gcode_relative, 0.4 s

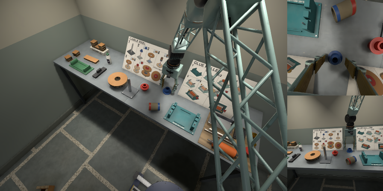R 727 461 51, 0 0 -100, 0 100 0, 90. Base. Camera 41 250 864, 50 33 -80, 55 -84 0

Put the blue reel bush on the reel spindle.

G91 G1 X0.5 Y0.2 Z-11.9 A-0.1 B0.1 C0.0 S89.6
